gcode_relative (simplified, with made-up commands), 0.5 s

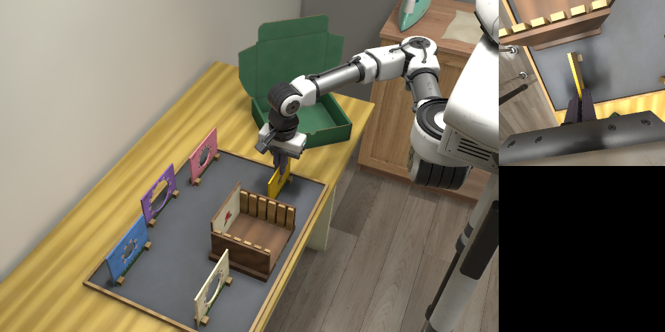R 607 -31 103, 1 0 -100, 100 10 1, 4. Base. Camera 167 854 1052, 37 -62 -69, -85 -52 0

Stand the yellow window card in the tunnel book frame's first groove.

G91 G1 X0.3 Y0.2 Z41.2 A0.0 B0.0 C0.0 S0.0
